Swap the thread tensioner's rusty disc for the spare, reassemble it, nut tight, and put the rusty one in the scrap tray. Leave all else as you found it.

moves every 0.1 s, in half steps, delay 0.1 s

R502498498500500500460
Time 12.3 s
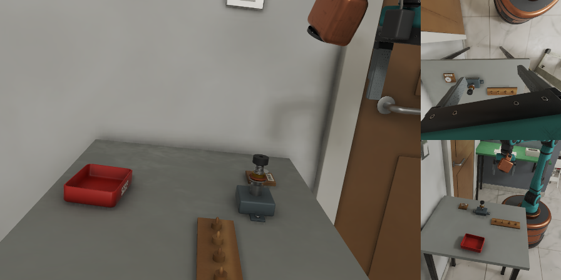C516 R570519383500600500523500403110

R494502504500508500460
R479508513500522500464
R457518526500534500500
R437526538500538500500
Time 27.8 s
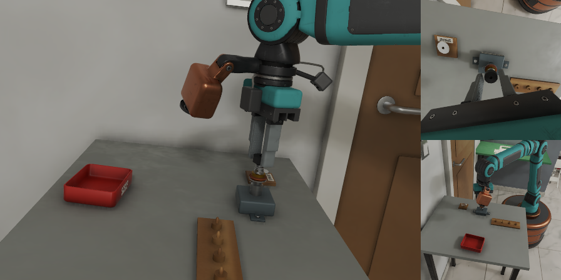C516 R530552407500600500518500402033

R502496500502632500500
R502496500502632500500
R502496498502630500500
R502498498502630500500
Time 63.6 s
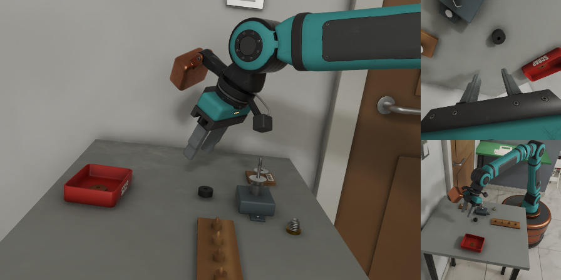C516 R505558428464590526441500419045

R616498550500512498500
R610500550500512498500
R598506544500512498500
R583508537500510498500
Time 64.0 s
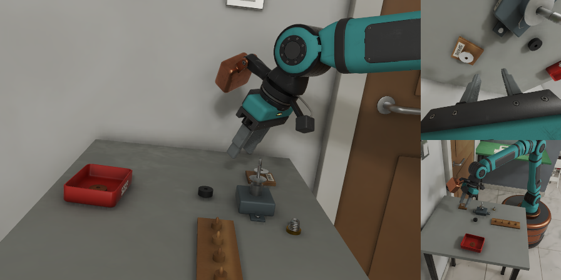C516 R528559438466590528435499424045

R557514524500508498500
R535512515500508500500
R518510505
hold
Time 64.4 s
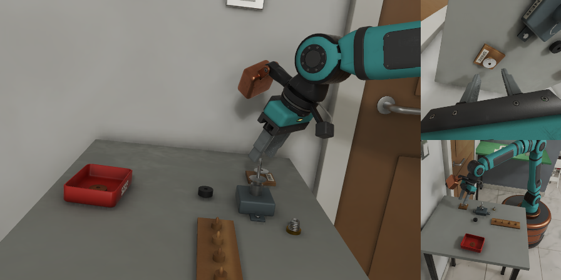C516 R536561442468590530431499427045

hold
hold
R500512494
R498524492
R498532492
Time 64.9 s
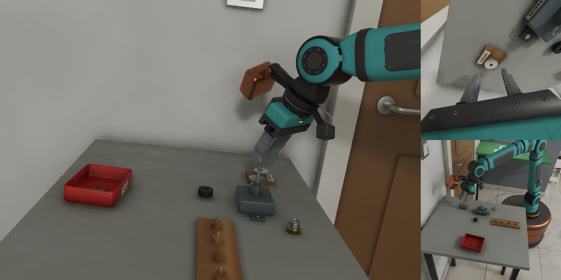C516 R536563441468590530431499428045

R500524496
R502512498
hold
R502498498
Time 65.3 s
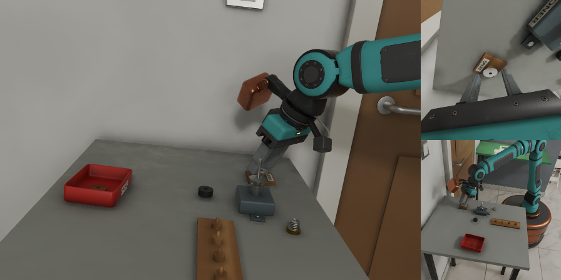C516 R536568441468590530431499428045

R502498498502500500460
R502498498502500500460
R502496498500500500467
hold
